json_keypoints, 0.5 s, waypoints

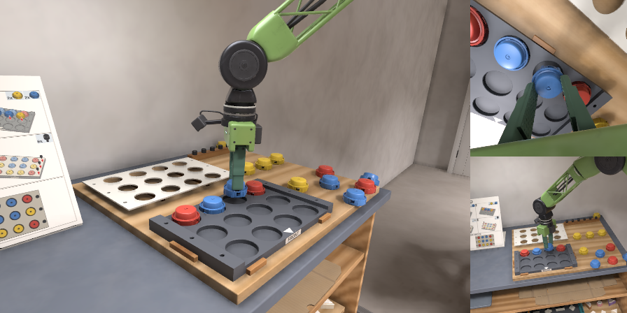R 1067 180 62, 0 0 -100, 22 -97 0, 36. Base. Camera 1021 793 301, 8 -96 -28, -99 -10 5
{"arm": {"points": [1067.8, 180.1, 182.5, 1061.1, 207.2, 62.5, 1073.8, 152.5, 62.5]}, "base": [0.0, 0.0, 0.000]}

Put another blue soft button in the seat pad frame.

{"arm": {"points": [1067.7, 180.9, 162.5, 1062.6, 204.2, 42.5, 1073.3, 157.9, 42.5]}, "base": [0.1, 0.1, 0.000]}
